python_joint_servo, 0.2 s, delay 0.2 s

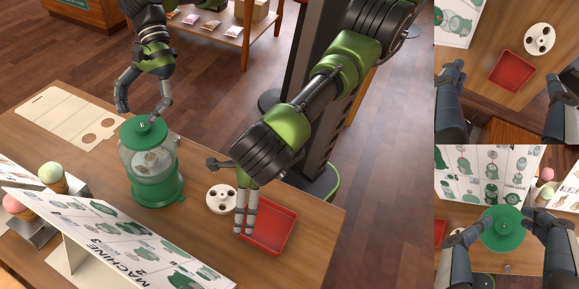R joints -10 17 88 41 -82 57, 673 -33 1069, 64 18 -75, 45 -87 18, 46, tips 0 -32 145, 12 31 146, -12 31 147. L joints 5 29 55 26 -112 41, 594 221 935, 6 0 -100, -73 -68 -4, 126, tips 0 75 145, 12 -74 147, -12 -74 147. Torso joints 806. Base. Camera 873 438 1502, -45 -49 -75, -74 67 0
right.servo_j([-0.179, 0.294, 1.532, 0.717, -1.430, 0.993])
right.gripper.move(0.046)
right.move_thumb(0.000, -0.032, 0.145)
right.move_index(0.012, 0.031, 0.146)
right.move_middle(-0.012, 0.031, 0.147)
left.servo_j([0.089, 0.504, 0.957, 0.448, -1.948, 0.711])
left.gripper.move(0.126)
left.move_thumb(0.000, 0.075, 0.145)
left.move_index(0.012, -0.074, 0.147)
left.move_middle(-0.012, -0.074, 0.147)
torso.move(0.806)
base.move(0.000, 0.000, 0.000)

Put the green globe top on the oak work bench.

right.servo_j([-0.180, 0.285, 1.477, 0.724, -1.381, 0.952])
right.move_middle(-0.012, 0.031, 0.146)
